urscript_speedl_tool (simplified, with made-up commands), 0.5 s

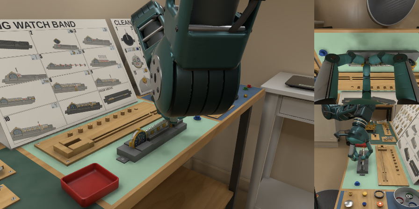R 51 251 571, -1 100 0, -92 0 -40, 16, tips 0 -15 137, 13 8 137, -16 9 142. Base. Camera 295, 1 35 94, 100 -3 0

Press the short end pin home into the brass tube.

speedl(in_tool([0.000, 0.000, -0.038, 0.00, 0.00, 0.00]), a=5)
rq_move(194)
set_thumb([0.000, -0.018, 0.000])
set_index([0.017, 0.010, 0.001])
set_middle([-0.001, 0.001, -0.015])
set_base([0.000, 0.000, 0.000])
